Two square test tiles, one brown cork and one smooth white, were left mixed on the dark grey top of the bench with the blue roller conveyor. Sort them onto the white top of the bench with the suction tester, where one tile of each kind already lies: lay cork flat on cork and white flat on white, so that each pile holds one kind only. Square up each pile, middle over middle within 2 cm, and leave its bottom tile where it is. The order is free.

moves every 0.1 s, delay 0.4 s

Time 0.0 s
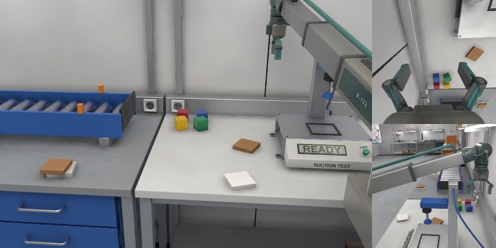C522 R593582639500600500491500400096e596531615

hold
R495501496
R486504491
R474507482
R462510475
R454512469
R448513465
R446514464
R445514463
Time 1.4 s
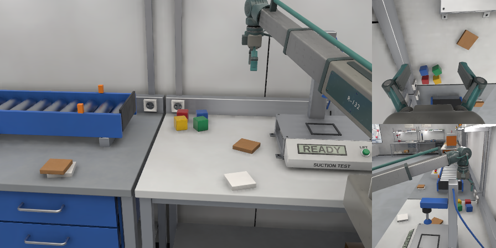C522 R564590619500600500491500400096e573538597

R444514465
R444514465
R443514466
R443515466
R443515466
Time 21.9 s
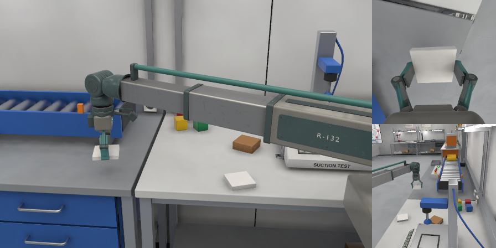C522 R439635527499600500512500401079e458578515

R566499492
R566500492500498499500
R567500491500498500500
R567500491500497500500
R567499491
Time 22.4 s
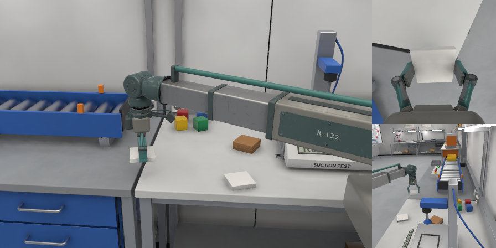C522 R468635524500600500516500401079e486578510

R566499491500498499500
R566499491500498499500
R566500491500498499500
R566501492500498500500
R566502492500498500500
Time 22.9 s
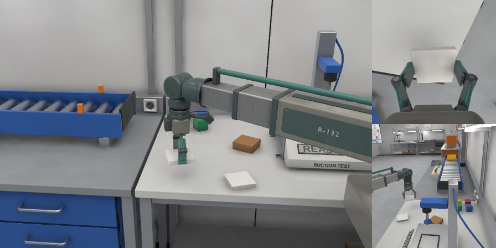C522 R498634520500600500519500402079e515578504

R562505492500498500500
R556510492500498499500
R542515494501498499500
R528517497501498499500
R514512499
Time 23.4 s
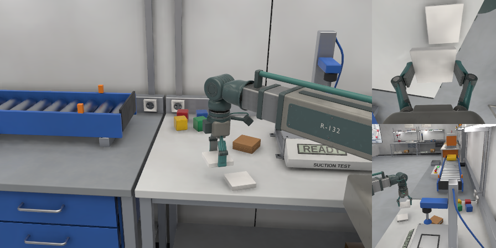C522 R528635516499600500522500402079e542578499

hold
R501501500
hold
hold
R500509499
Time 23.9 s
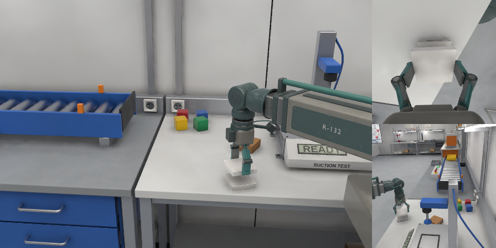C522 R543641514500600500525500403079e558583494

R500518498
R500522498499501500500
R500519499
R500513499
R500508500500500501516
hold
R500503500500500500500
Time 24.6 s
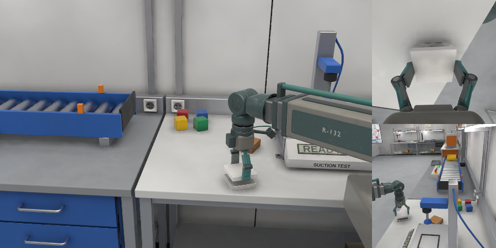C522 R543646514500600500524500403079e558587494

hold
hold
R500499500
hold
hold
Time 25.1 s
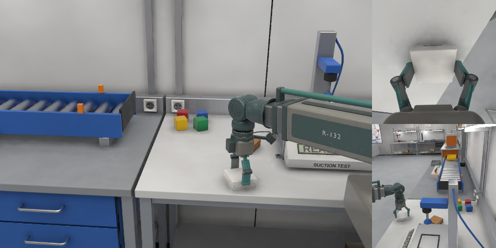C522 R543650514500600500524500403084e558590494

hold
R500487500
R500473500
R500455500
R500445500
R500447500
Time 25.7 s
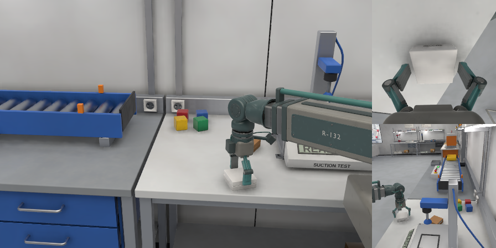C522 R543650514500600500524500403095e558590494

R500456500
R500474500
R500488500
hold
hold
